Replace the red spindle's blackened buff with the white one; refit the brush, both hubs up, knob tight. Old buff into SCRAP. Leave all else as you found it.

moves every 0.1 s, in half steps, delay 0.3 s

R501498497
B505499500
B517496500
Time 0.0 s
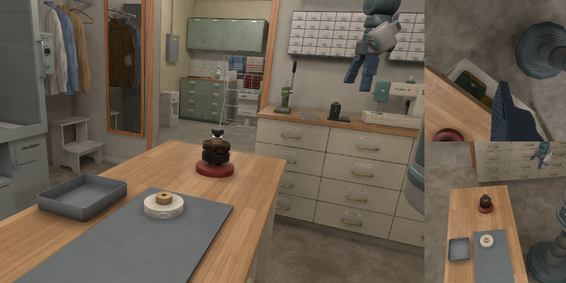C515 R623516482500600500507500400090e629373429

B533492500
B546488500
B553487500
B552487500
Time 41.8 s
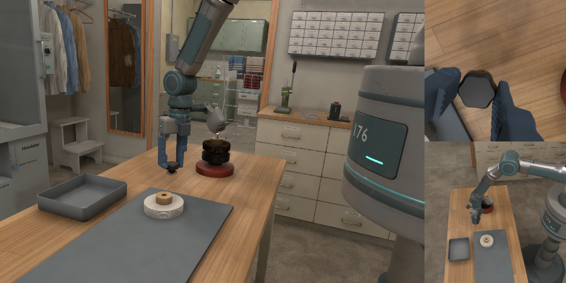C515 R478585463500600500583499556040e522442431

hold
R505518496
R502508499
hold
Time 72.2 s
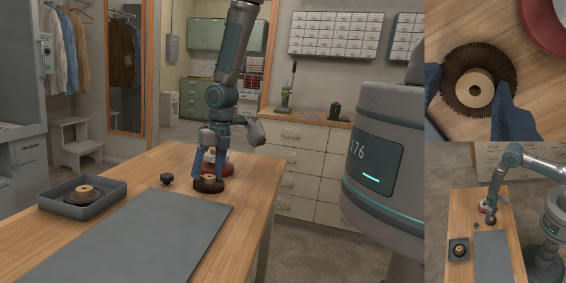C515 R510590461500600500590500543060e532436439

R502496499
hold
hold
hold
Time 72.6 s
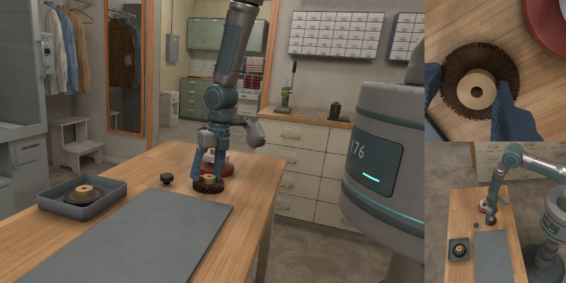C515 R509591461500600500590500543056e532436439

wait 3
R502482499
R502462499
R502434504
R504414509500502500500
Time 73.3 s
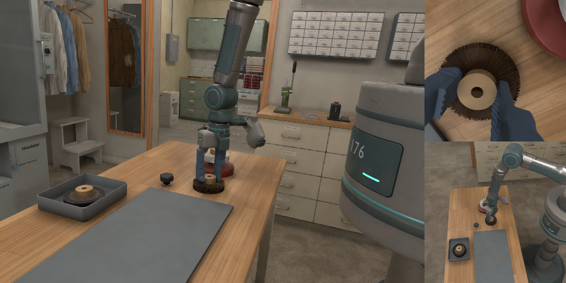C515 R509591461500600500590500543040e532436439

R506402522500504500500
R508402534499508498500
R508408549499510498500
R510416562500512500500
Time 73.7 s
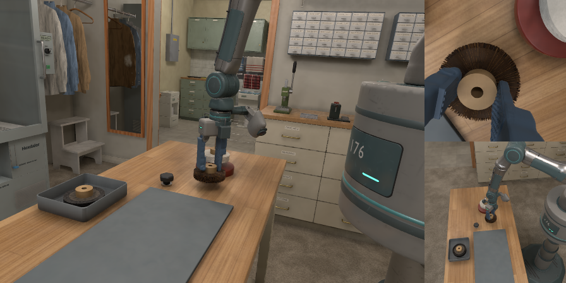C515 R510580462500600501590500543040e535426437

R513426574500512500500
R515438582500514500500
R514450589500514500500
R515466591500514500500
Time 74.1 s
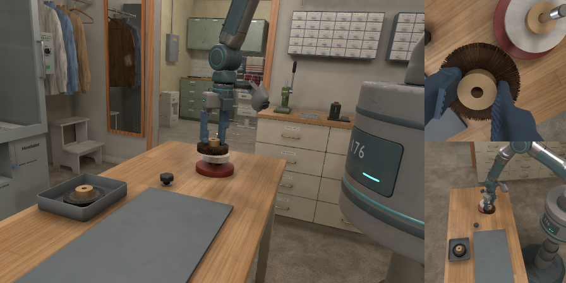C515 R511562471500600500593500537040e543414437

R513486578502512499500
R512504561503510501500
R505516533
R504518513
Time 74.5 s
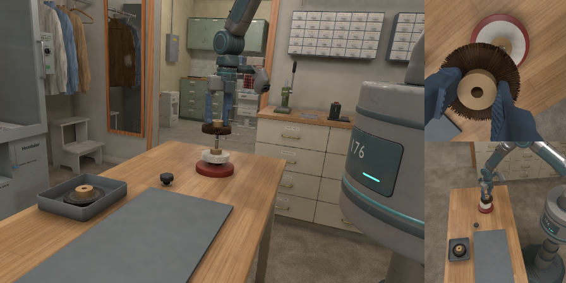C515 R514551489500600499596500528040e550412442

R502512499
R503502496500500500500
R503498496
hold
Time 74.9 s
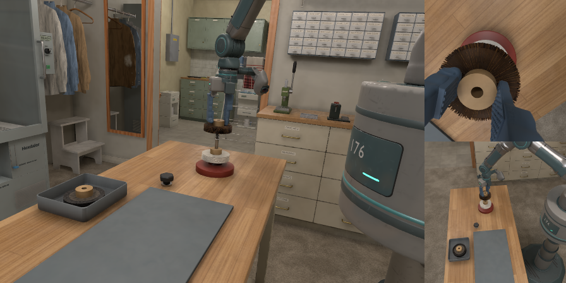C515 R515554498500600500597500524040e551417447

hold
R502500499
R502504499
R501508497
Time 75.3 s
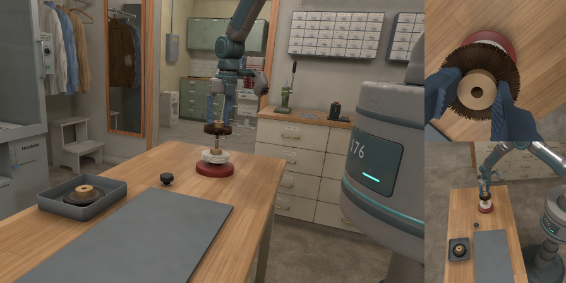C515 R515555498500600500597500524040e551418447

R501506497
R501502497
R504498498
hold
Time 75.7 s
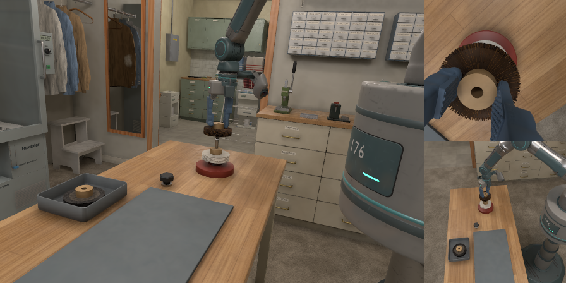C515 R515557498500600500597500524040e551419447

hold
R501514497
R501534497
R501550497
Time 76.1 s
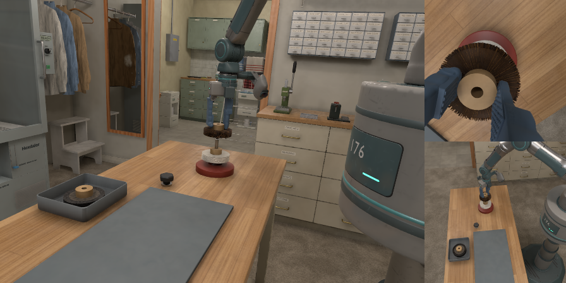C515 R515557498500600500597500524040e551419447

R502552499
R504542498
R504526498501500502520
R502508499
